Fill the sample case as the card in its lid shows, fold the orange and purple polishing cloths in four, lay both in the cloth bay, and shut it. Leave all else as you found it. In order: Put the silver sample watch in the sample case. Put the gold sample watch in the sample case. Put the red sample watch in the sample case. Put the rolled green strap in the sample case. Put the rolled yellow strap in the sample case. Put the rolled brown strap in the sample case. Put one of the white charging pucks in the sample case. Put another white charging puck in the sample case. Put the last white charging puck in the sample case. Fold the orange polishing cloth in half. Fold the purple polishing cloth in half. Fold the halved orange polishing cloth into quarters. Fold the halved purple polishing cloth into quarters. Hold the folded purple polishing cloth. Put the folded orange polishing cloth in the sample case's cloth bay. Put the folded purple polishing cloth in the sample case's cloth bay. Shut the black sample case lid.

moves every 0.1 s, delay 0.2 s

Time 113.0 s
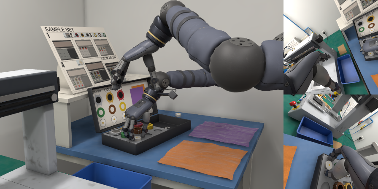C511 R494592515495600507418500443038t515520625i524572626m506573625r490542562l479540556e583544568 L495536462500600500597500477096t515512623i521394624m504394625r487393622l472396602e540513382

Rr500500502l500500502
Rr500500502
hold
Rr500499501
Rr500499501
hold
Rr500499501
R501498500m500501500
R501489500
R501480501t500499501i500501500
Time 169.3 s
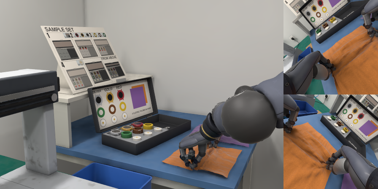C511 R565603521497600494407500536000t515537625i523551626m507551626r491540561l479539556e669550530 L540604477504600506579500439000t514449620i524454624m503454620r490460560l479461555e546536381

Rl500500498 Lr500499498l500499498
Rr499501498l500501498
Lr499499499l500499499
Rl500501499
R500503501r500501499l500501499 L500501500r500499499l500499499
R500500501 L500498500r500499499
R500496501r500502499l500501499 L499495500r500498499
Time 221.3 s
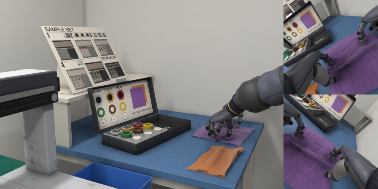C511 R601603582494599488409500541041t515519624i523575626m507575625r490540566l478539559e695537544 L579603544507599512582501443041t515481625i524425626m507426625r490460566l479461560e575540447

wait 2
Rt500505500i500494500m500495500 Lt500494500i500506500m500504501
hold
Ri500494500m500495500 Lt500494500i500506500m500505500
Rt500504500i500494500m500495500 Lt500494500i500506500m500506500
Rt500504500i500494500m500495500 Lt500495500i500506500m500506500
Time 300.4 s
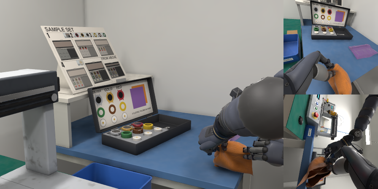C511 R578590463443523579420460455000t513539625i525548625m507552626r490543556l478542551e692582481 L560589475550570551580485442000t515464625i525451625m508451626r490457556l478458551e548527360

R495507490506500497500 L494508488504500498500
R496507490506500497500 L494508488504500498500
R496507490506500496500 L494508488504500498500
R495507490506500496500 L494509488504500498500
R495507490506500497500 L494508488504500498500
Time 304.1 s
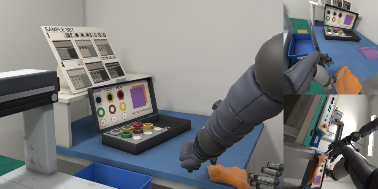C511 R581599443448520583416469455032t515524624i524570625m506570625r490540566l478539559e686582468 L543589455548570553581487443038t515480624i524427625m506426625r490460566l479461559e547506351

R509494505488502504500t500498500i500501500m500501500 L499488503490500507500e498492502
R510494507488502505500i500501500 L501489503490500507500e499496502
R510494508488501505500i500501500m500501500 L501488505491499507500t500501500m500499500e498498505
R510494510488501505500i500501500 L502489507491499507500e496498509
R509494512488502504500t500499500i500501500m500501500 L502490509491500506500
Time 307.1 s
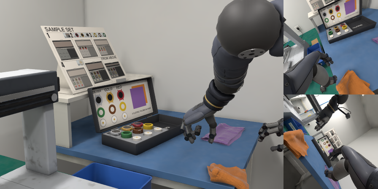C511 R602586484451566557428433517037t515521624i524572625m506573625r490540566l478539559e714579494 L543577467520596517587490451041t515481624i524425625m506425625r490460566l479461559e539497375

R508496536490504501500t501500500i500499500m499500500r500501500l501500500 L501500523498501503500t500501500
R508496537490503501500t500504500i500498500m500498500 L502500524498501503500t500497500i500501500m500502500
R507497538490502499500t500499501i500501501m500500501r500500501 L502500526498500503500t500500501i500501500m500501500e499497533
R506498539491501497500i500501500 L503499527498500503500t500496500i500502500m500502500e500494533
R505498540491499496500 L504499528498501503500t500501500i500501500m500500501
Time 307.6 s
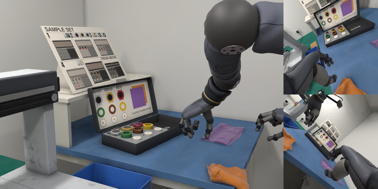C511 R606584503454575547431436534032t515524624i524570625m506571625r490541566l479539559e721573504 L544577479516598514587493451034t515477624i524427625m506428625r490460566l479461559e537496390

R503498541491498495500 L506500528499500503500m500499500
R501498541491498495500e504474537 L507501528m500499500
R499498542491498495500 L506502528500500502500
R498498542491498495500 L506503529
R496498542491498495500 L507504530500500501500e508502532
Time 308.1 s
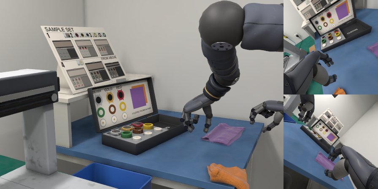C511 R608584524459585533426448543034t515522625i524571625m506572626r490540566l479539559e724560522 L546577494511599511587496451035t515478624i524429625m506428625r490460566l479461559e539496407

R496498539491498495500 L507504528500500502500
R498498525 L505502517
R500499508498499499500 L502501506
R500500498
hold
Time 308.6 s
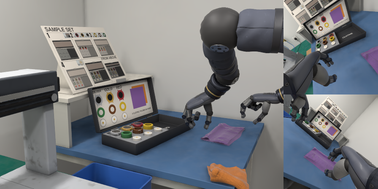C511 R607583542465592520421460546034t515522625i524571625m506572626r490540566l479539559e724550532 L549579506509599511587497451035t515478624i524429625m506428625r490460566l479461559e542498418

hold
hold
hold
L500500499
R500500499
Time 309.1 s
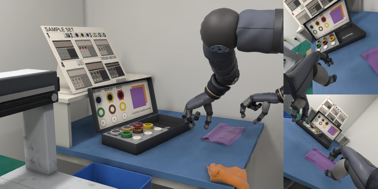C511 R607583541465592519421460546034t515522625i524571625m506572626r490540566l479539559e724550532 L549579506509599511587498451035t515478624i524429625m506428625r490460566l479461559e542498418

hold
hold
hold
R498500517496499498500 L503503512
R495500533493498496500 L506505524500500501500
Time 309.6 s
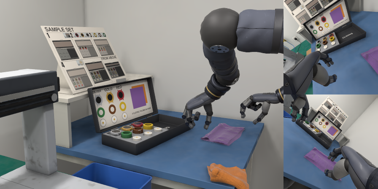C511 R607583541465592519421460546034t515522625i524571625m506572626r490540566l479539559e724550532 L549579506509599511587498451035t515478624i524429625m506428625r490460566l479461559e542498418

R493499541492498495500 L508507531
R492499540491498495500 L507507532500500502500
R492498537491498495500 L507507529e515507529
R492498533492499496500 L507507526500500502500e515506525
R491500530494499495500 L508507524e515508523
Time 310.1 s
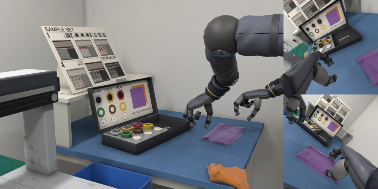C511 R604583558472596506417472548034t515522625i524571625m506572626r490540566l479539559e718540541 L552582519507599511587499451035t515478624i524429625m506428625r490460566l479461559e549502432

R490503529496500494500 L508508524e515510521
R489506528496500494500 L508509524e516510521
R488508527497500494500 L509510522e516511519
R487510525497500494500 L509509520e516511518
R486511523497500495500 L509509519e517511518
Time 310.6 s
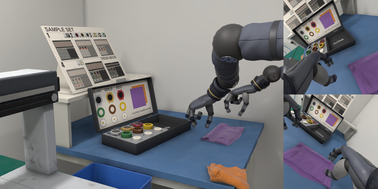C511 R600585574481598496414486549034t515522625i524571625m506572626r490540566l479539559e706536545 L556587532506599510587500451035t515478624i524429625m506428625r490460566l479461559e557507444

R486511521498500495500 L509510518
R487511520498500495500 L508509517
R488511518498500495500 L507508514
R489509515498501496500 L506507512
R493504509 L504504507
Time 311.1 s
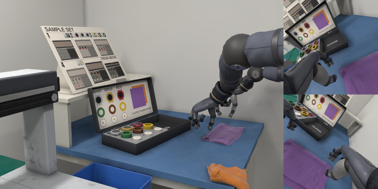C511 R593591585491599490413497549034t515522625i524571625m506572626r490540566l479539559e688536545 L561592542506599510587500451035t515478624i524429625m506428625r490460566l479461559e566513451

R498501503 L502501502
R501499500501500500500
hold
hold
hold
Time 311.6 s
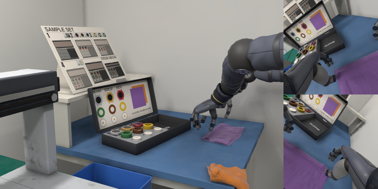C511 R591593588494599489413500550034t515522625i524571625m506572626r490540566l479539559e684535544 L563593544506599511587500451035t515478624i524429625m506428625r490460566l479461559e568514453

hold
R500500500
R500501499 L500501500e500505499
R500503498500501500500 L501503502500501500500e501509498
R499506497 L502506503500502500500e503510500
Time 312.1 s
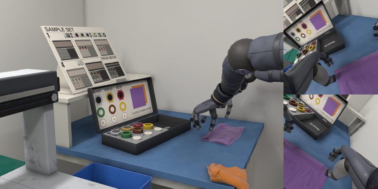C511 R591593589494599489413500550034t515522625i524571625m506572626r490540566l479539559e684535544 L562593544506599511587500451035t515478624i524429625m506428625r490460566l479461559e568515453

R499508497500502500500 L502507503500502500500e503510499
R500509497499503500500 L502508503500502500500e504511500
R501509497 L502508502500503500500e503511499
R500509497500502500500 L502509502500503500500e503511498
R500510498500503501500 L501509501501502500500e502511499
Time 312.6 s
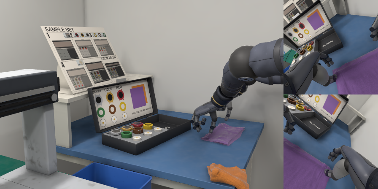C511 R591597587494599489415501553034t515522625i524571625m506572626r490540566l479539559e684537543 L563597546506599510585500448035t515478624i524429625m506428625r490460566l479461559e570521453

R500509499 L501509501501502500500e502510498
R500508500500501500500 L500508501500501500500e504510499
R500508499 L500508500e504510499
R500508499 L501507500e504510499
R500505500 L500505500
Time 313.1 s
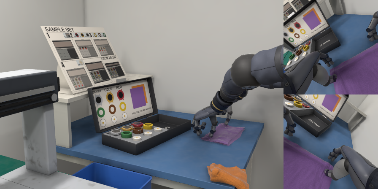C511 R591601587493599489417500555034t515522625i524571625m506572626r490540566l479539559e684539542 L564602546507599510583500445035t515478624i524429625m506428625r490460566l479461559e571526452

R500502500
hold
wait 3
R500499500
R500499499
hold
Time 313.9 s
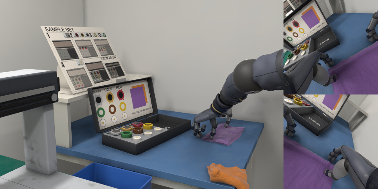C511 R591603586493599489417500555034t515522625i524571625m506572626r490540566l479539559e683540542 L564603546507599510584500445035t515478624i524429625m506428625r490460566l479461559e572528452

hold
hold
Rt500506500i500495500m500494500 L501500499t500495500i500504500m500505500
Le499504497
R501499499t500506500i500495500m500494500 L502500498t500495500i500504500m500505500
Rt500505500i500495500m500494500 L502501498t500496500i500504500m500505500e500506497
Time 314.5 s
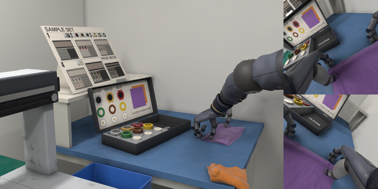C511 R591603586493599489417500555026t515527625i524568625m506567626r490540566l479539559e683540542 L564603546507599510584500445028t515474624i524432625m506432625r490460566l479461559e572529451

R502500499t500505500i500495500m500494500 L502500499t500496500i500504500m500505500e501507497
Rt500505500i500495500m500494500 L502500499t500496500i500504500m500505500e501507497
R501500499t500505500i500495500m500494500 L502501498t500496500i500504500m500505500e499505497
R501500499t500505500i500495500m500494500 Lt500496500i500504500m500505500e499504497
Rt500506499i500495500m500494499 L501500499t500496500i500504500m500505500
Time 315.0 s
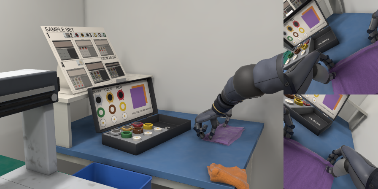C511 R591603586493599489417500555010t515534625i524560625m506558626r490540566l479539559e684540542 L565603546507599510584500445015t515468624i524438625m506439625r490460566l479461559e572532450

Rt499506499i500494500m500493499 L501501499t500495500i500504500m500506500
Rt499506500i500494500m500493499 Lt500495500i500505500m500506499
Ri499493500m500494500 Lt500494500i500505500m500507499
Rt500507499i499492498m500495499 Lt499493499i500505500m500508499
Rt500507498i499495498 Lt499493499i500505500m500507499
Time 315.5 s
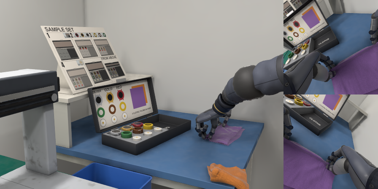C511 R591603586493599489417500555000t515538626i525554627m507551627r490540566l479539559e685540542 L566603545507599510583500445004t516464625i524444626m507445626r490460566l479461559e572532450

Rt501515495i498493498m499492496r500500498l500500498 Lt499492499i500506500m499507499
Rt502522492i497491497m498489494r500500497 Li499506499m499502499
Rt502524491i497490496m498488493r500500497l500500497 Lt499493498i499503499m499505498
Rr500500497 Lt500486495i498506497m499508496r500500498l500500499
Rr500500497l501500498 Lt501480492i497509496m499512494r500500497l500500497
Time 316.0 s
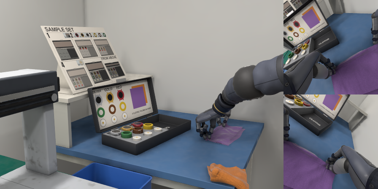C511 R591603586493599489417500555000t515538626i525551626m506551627r490540564l479540557e685540542 L565603545506599510583500445000t516461626i525448626m506448627r490460566l479461559e571532450

Rr500500497l501501498 Lt501479492i497510496m499512494r500500497l501500497
Rr500500497l500501498 Lr500500497l501499497
R501500500r500500497l500500498 L501500500r500500497
R501498500l500500498 L501498500r500500497l500500498
R501496500r500501498l500501498 L501496500r500500497l500500498
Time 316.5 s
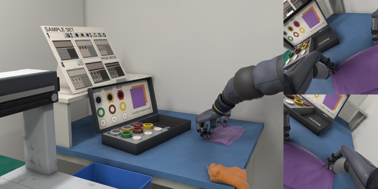C511 R592603585493599489417500555000t515538626i525550626m506551627r491540559l479540554e685540542 L565603545507599510584500445000t517459625i525448626m508450626r490460561l479460555e571532449

R501493500l500501498 L502494499l500499498
R503490499 L503491498r500499498l500499498
R504489497r499501499l500501499 L504489498r500499498l500499498
R505489497 L505488498
R505489497r499501499 L505489498r500499499l500499499
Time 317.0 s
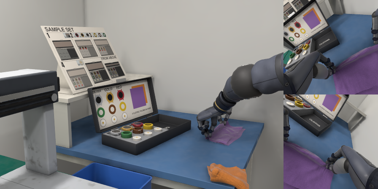C511 R593599585493599489417500555000t515539625i525550626m506551627r490541557l478541551e688539543 L567599545507599510584500445000t517459625i525448626m508450626r490459558l478459552e569531449

R504489498r500502499 L504489498
R503490498 L503490498r499499499
R502494499 Lr499499499
Lr500499499
L500500500
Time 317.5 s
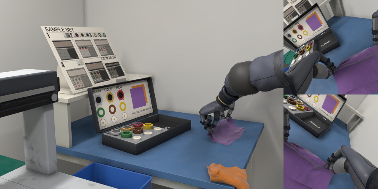C511 R595594584493599489417500555000t515539625i525550626m506551627r490543556l478542551e692537544 L569594544507599510584500445000t517459625i525448626m508450626r490458556l478458551e567529448

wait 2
R501493498e503494503 L502493498
R503486497 L504486497
R505481496500500499500 L505481495
R505481494499499499500 L506480493499499499500
R505479493 L506478492
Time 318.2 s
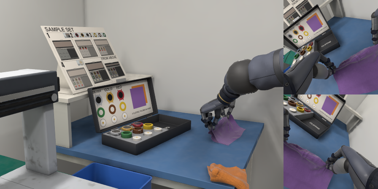C511 R596591583493599489417500555000t515539625i525550626m506551627r490543556l478542551e694535546 L570591543507599510584500445000t517459625i525448626m508450626r490457556l478458551e565527447

R506479492499499499500 L506479490499499499500
R506479489 L507478487499499499500e489488493
R505478487499499499500 L508478485499499498500e488487491
R505477484499498499500 L507478481499498498500
R505478481499498498500 L507479479
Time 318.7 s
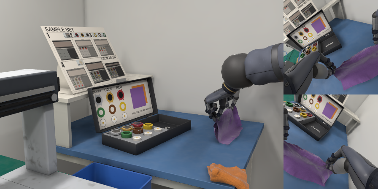C511 R599580579495599488416502554000t515539625i525550626m506551627r490543556l478542551e699531547 L573579537508599509584498446000t517459625i525448626m508450626r490457556l478458551e560521444

R505482478499498498500 L508483477499498499500
R505485477499498498500 L508487476499498498500
R506490477499498498500 L509491476499498498500
R507494478499498499500 L510494476499498499500
R509497479499498499500 L512497477498498499500e494498492
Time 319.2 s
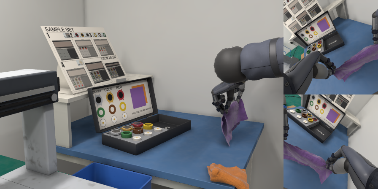C511 R601570568498599486414505551000t515539625i525550626m506551627r490543556l478542551e703528548 L577570526511599509586495450000t517459625i525448626m508450626r490457556l478458551e554519437

R510497479499498499500 L512498478e494498492
R510498479499498498500 L512498479499498498500e495500492
R510498480499498499500 L512499480e496501493
R509499482499498499500 L510499482499499499500
R508500485 L509499485499499499500
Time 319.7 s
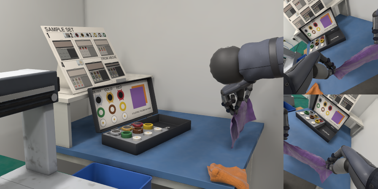C511 R606568556500599485413508548000t515539625i525550626m506551627r490543556l478542551e708527548 L584568514513599508588492453000t517459625i525448626m508450626r490457556l478458551e551519432

R504500491 L506499491
hold
R500500500
hold
hold
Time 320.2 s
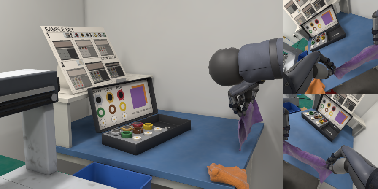C511 R609568551501599484412508547000t515539625i525550626m506551627r490543556l478542551e710527548 L587568508514599507588491454000t517459625i525448626m508450626r490457556l478458551e550519431

L500500500
hold
hold
hold
hold
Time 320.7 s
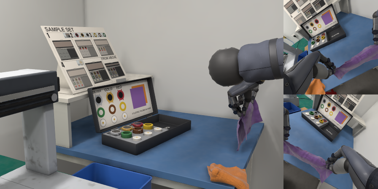C511 R609568551501599484412509547000t515539625i525550626m506551627r490543556l478542551e710527548 L587568509514599507588491454000t517459625i525448626m508450626r490457556l478458551e550519431

hold
hold
hold
hold
hold
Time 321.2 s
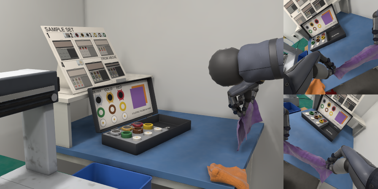C511 R609568551501599484412509547000t515539625i525550626m506551627r490543556l478542551e710527548 L587568509514599507588491454000t517459625i525448626m508450626r490457556l478458551e551519431

hold
R505500497500499499500 L504500496
R509500493 L509500493
R512500491500500499500 L512500491500500499500
R512500490500500499500 L513500491
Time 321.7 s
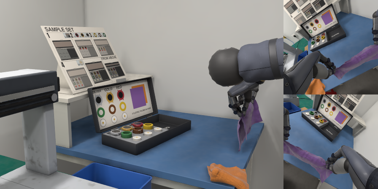C511 R610568551502599484412509546000t515539625i525550626m506551627r490543556l478542551e711527548 L587568508514599507588491454000t517459625i525448626m508450626r490457556l478458551e551520431

R512500491500500498500 L512501491500500498500
R512501491500500498500 L513501491
R513502491500500498500 L513501491500500498500
R514502491500500498500e511495499 L513502491
R514505492e512494499 L514506492499500499500
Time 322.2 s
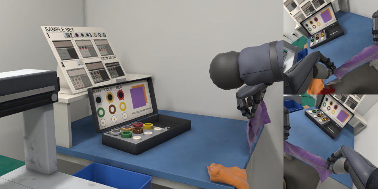C511 R616568546505599485412511546000t515539625i525550626m506551627r490543556l478542551e717526547 L594569503516598507588489454000t517459625i525448626m508450626r490457556l478458551e551522431

R514510492500500499500 L515511493499500499500
R512515493 L513515494
R509518496499500499500 L509518495500500499500e503508500
R504520498500500500500 L504520497500500500500e502507499
R499521500501500502500 L499521500501500502500e503508499
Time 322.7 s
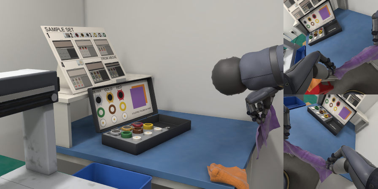C511 R624573542507599485412513546000t515539625i525550626m506551627r490543556l478542551e723525546 L601574499518598506588487454000t517459625i525448626m508450626r490457556l478458551e553526432

R496522502502500504500 L496521502502500504500e503510498
R494521503502500504500 L493521503502500504500e502508498
R492519504502500504500 L491519504502500503500e501505498
R489516505502500503500 L490516505502500503500
R487514507502500503500 L487514506
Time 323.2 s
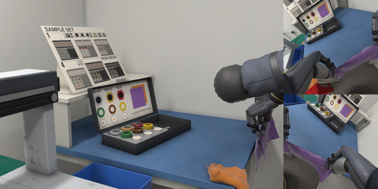C511 R622585542502599487412508546000t515539625i525550626m506551627r490543556l478542551e723530544 L600585500513599508588492454000t517459625i525448626m508450626r490457556l478458551e554530431

R485513507 L485513507501500502500
R483512508501500502500 L482512509501500502500
R481510509501500503500 L482511509502500502500
R482510510501500502500 L482510509502499502500
R483509509502500502500 L482509509501500503500
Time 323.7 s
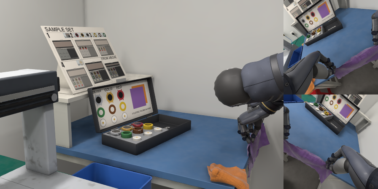C511 R614592547498599489411503546000t515539625i525550626m506551627r490543556l478542551e716535544 L592592504509599511588497454000t517459625i525448626m508450626r490457556l478458551e554532429

R483508508502500502500 L483508508501500502500e499497500
R484508508501500502500 L484508508501500502500
R485507508501500502500 L485507508501500502500
R486507508501500502500 L486507507
R486506507 L486506507501500501500
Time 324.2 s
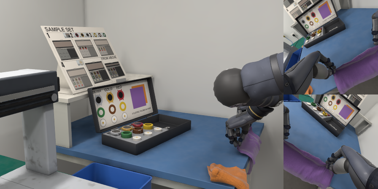C511 R605597551494599491411499546000t515539625i525550626m506551627r490543556l478542551e709539543 L583597509505599513589501454000t517459625i525448626m508450626r490457556l478458551e554532429

R486505507501500501500 L486505507501500502500
R487504506501500502500 L487504506501500502500
R488504506 L488504506
R489504506501501501500 L489504505501500501500
R490503505501501501500 L491503505
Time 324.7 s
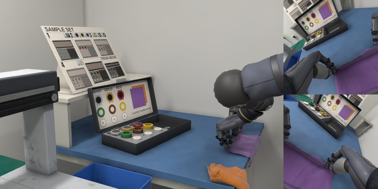C511 R598600555492599492411496546000t515539625i525550626m506551627r490543556l478542551e702541542 L575600512503599514588504454000t517459625i525448626m508450626r490457556l478458551e554532428

R494501503 L494502502
hold
hold
hold
L500500500
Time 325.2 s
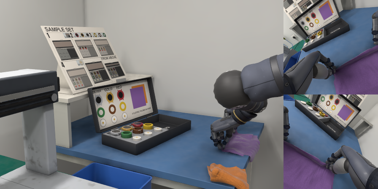C511 R594601557491599493412495547000t515539625i525550626m506551627r490543556l478542551e700542542 L572601514502599515588505454000t517459625i525448626m508450626r490457556l478458551e554533428

hold
hold
hold
R500502499500499501500t501518493i498495498m499492495r500500501 L501501500501500501500t500484494i497507498m497506496r499500501e500498502
R500504499501499502500t500500498i500510501m500508499r500499502l501498502 L501502500501500502500t499502499i500492501m500491500r500500503l501502502
R501505500t500479500i502528502m500522500r500499505l501499505 L500503500t498523500i500476501m500473501r500502508l500501504
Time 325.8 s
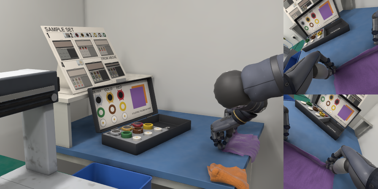C511 R594601557491599493412495547000t515539625i525550626m506551627r490543556l478542551e700542542 L572601514502599515588505454000t517459625i525448626m508450626r490457556l478458551e554532428

R500504500t500471500i501530500m500526500r500498505l501498505 L500503500t499527500i500471499m500472500r500502505l500502505
Rt500475500i499521499l500499503 L500503500t499525500r500501503
R500502500i498509498m500513499r500500502l500500502 Lt500513499i499488498m499489499r500500502l500500502
R501501500r500500502l500500502 L501501499i499496499l501500502
Rr500500502 L502501499t500505499r500500502
